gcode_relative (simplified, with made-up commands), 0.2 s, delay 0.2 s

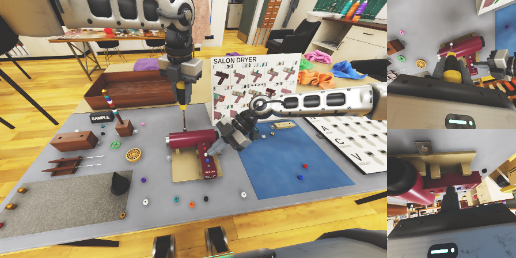R 356 -106 74, -18 68 -71, -97 -25 0, 0. L 482 -24 215, 0 0 -100, -54 -84 0, 29. Base. Head -8 47. Camera 118 -11 455, 68 -9 -73, -13 -99 0

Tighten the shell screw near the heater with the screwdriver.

T2 G91 G1 X1.1 Y-0.3 Z0.0 A0.0 B0.0 C8.9 S19.5
